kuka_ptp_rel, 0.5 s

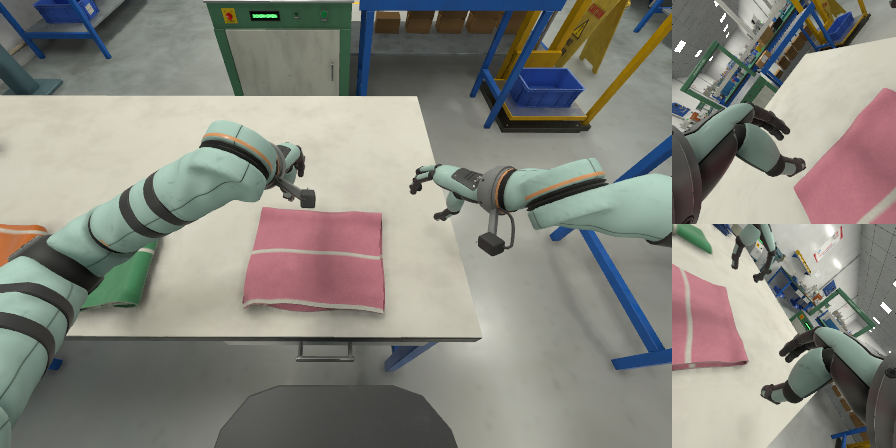R joints 68 83 -67 134 52 -43 66, 471 -161 920, 21 17 -96, 77 58 27, 47, tips 13 9 104, 17 69 105, 3 69 105. L joints 59 38 -41 123 68 -118 97, 505 75 930, 14 -2 -99, -97 19 -14, 39, tips 13 -13 105, 17 -65 105, 4 -65 105. Torso joints 199. Base. Head 0 46. Camera 167 0 1306, 56 0 -83, 0 -100 0

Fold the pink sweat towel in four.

R: PTP_REL {A1 1.64, A2 3.56, A3 -8.18, A4 -2.56, A5 4.37, A6 23.54, A7 -27.11}
R: GRIP(80.5)
R: SET_thumb({thumb_x -0.1, thumb_y -10.3, thumb_z 0.2})
R: SET_index({index_x 0.0, index_y 9.7, index_z 0.1})
R: SET_middle({middle_x 0.0, middle_y 11.1, middle_z 0.1})
L: PTP_REL {A1 8.71, A2 -9.26, A3 -3.97, A4 -15.36, A5 12.53, A6 -3.42, A7 -1.57}
L: GRIP(38.5)
